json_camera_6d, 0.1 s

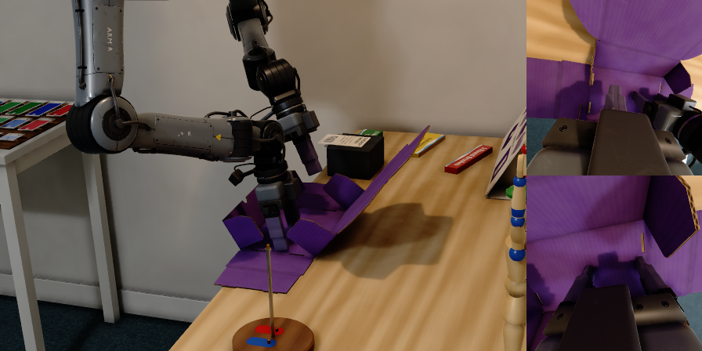R 50 121 1720, 25 93 27, -34 34 -87, 79. L 107 -15 1805, 39 92 -1, -39 15 -91, 0. Base. Camera 730, -5 -94 -35
{"right": {"position": [0.050, 0.121, 1.720], "rotation": [0.906, -0.126, -0.404, -0.342, 0.345, -0.874], "gripper": 0.079}, "left": {"position": [0.107, -0.015, 1.805], "rotation": [0.836, -0.355, -0.418, -0.388, 0.154, -0.909], "gripper": 0.000}, "base": [0.000, 0.000, 0.000]}

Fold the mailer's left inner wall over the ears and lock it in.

{"right": {"position": [0.049, 0.125, 1.721], "rotation": [0.906, -0.126, -0.405, -0.343, 0.344, -0.874], "gripper": 0.079}, "left": {"position": [0.104, -0.030, 1.827], "rotation": [0.707, -0.527, -0.472, -0.482, 0.129, -0.867], "gripper": 0.000}, "base": [0.000, 0.000, 0.000]}
